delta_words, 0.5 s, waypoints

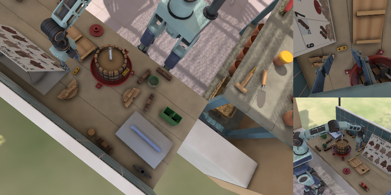R -251 907 412, 0 100 0, 50 0 87, 68. Base. Camera 1019, 15 96 25, 99 -16 0

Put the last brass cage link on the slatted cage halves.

R down 88 near 2 ccw 1 B500500500
